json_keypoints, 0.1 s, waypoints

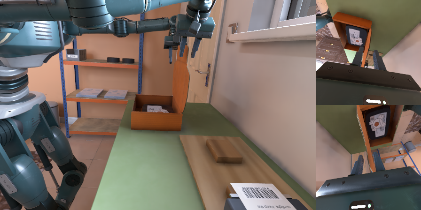R 608 -76 285, -1 54 -84, -100 0 1, 30. L 610 195 238, -1 -49 -87, 100 -1 0, 30. Base. Camera 464 -734 299, 8 95 -30, 100 -6 7
{"right": {"points": [609.6, -140.2, 385.9, 633.4, -75.6, 284.5, 583.4, -75.4, 285.2]}, "left": {"points": [611.3, 254.0, 342.3, 635.0, 194.6, 237.8, 585.3, 195.1, 238.0]}, "base": [0.0, 0.0, 0.000]}

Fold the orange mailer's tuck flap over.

{"right": {"points": [609.8, -119.3, 379.8, 633.8, -53.1, 279.4, 583.9, -52.5, 280.3]}, "left": {"points": [611.1, 240.4, 321.5, 635.6, 182.7, 216.2, 585.9, 182.3, 216.6]}, "base": [-0.3, -0.3, 0.000]}
